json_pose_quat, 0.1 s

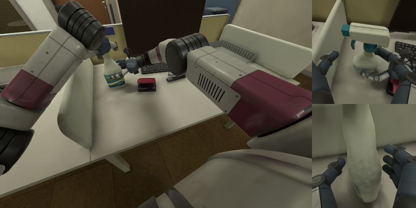R 868 -71 95, 26 93 -26, 96 -27 0, 76, tips 0 -47 145, 23 46 147, 0 46 147, -23 46 147. L 826 -46 233, 84 -9 -53, -10 -99 0, 102, tips 0 61 145, 23 -102 129, 0 -59 147, -23 -102 129. Camera 289 -36 428, 58 -31 -76, -47 -88 0
{"right": {"position": [0.868, -0.071, 0.095], "rotation": [0.368, -0.633, -0.478, -0.486], "gripper": 0.076, "thumb": [0.000, -0.047, 0.145], "index": [0.023, 0.046, 0.147], "middle": [0.000, 0.046, 0.147], "ring": [-0.023, 0.046, 0.147]}, "left": {"position": [0.826, -0.046, 0.233], "rotation": [0.026, 0.875, -0.045, 0.482], "gripper": 0.102, "thumb": [0.000, 0.061, 0.145], "index": [0.023, -0.102, 0.129], "middle": [0.000, -0.059, 0.147], "ring": [-0.023, -0.102, 0.129]}}

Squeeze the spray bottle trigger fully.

{"right": {"rotation": [0.368, -0.633, -0.477, -0.486], "gripper": 0.084, "thumb": [0.000, -0.051, 0.145], "index": [0.023, 0.050, 0.147], "middle": [0.000, 0.050, 0.147], "ring": [-0.023, 0.050, 0.147]}, "left": {"position": [0.825, -0.046, 0.232], "gripper": 0.101, "thumb": [0.000, 0.061, 0.144], "middle": [0.000, -0.059, 0.146]}}
